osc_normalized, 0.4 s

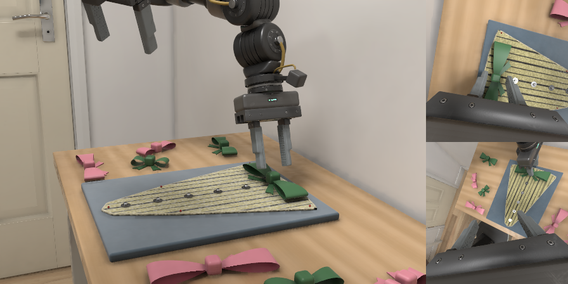R 378 -64 1044, 21 41 -89, 73 -67 -14, 86. L 632 -33 822, 6 -35 -94, -98 -19 1, 40. Camera 369 -842 1114, 18 94 -29, 98 -18 1

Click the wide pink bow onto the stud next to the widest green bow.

[-0.167, 0.444, -0.339, -0.078, -0.032, 0.432, 0.28, -0.211, 0.371, 0.258, 0.012, -0.069, 0.090, 0.28]
